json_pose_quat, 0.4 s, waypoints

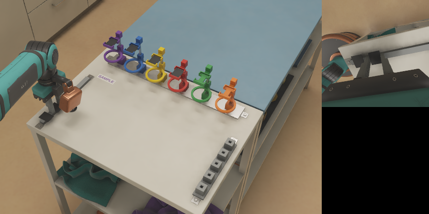R 396 323 24, 0 0 -100, 93 36 0, 30. Camera 101 -671 1089, 40 54 -74, 80 -60 -1
{"arm": {"position": [0.396, 0.323, 0.024], "rotation": [0.000, -0.565, -0.825, 0.000], "gripper": 0.030}}

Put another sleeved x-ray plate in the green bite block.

{"arm": {"position": [0.444, 0.287, 0.061], "rotation": [0.006, -0.488, -0.873, -0.013], "gripper": 0.027}}
